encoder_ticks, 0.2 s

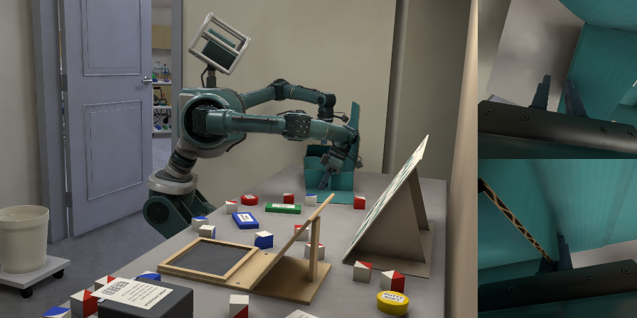R joints 91 19 -102 74 -67 93 -127, 455 -82 778, -39 0 -92, 0 -100 0, 3. L joints 109 43 -107 98 103 -85 52, 476 203 864, 0 1 -100, 0 -100 -1, 24. Torso joints 245. Base. Camera 316 -1852 1218, -9 98 -19, 99 10 3
3085,2265,892,2892,1283,3105,608,3,3291,2535,832,3161,3221,1078,2645,24,245,0,0,2048

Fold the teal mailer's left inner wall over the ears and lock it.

3066,2252,888,2860,1296,3118,586,5,3286,2505,841,3145,3231,1076,2659,41,244,0,0,2048
